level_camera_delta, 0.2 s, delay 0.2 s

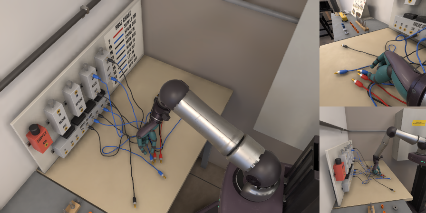R -52 1252 684, 14 81 -57, -97 0 -24, 6, tips 15 32 124, 16 62 125, 7 43 74, -10 40 66, -21 39 60. Base. Camera 1280, 0 80 59, 100 0 0

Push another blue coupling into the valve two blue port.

R499512498500503500502t500498500i500502500m500500500r500500500l500500501 B500500500
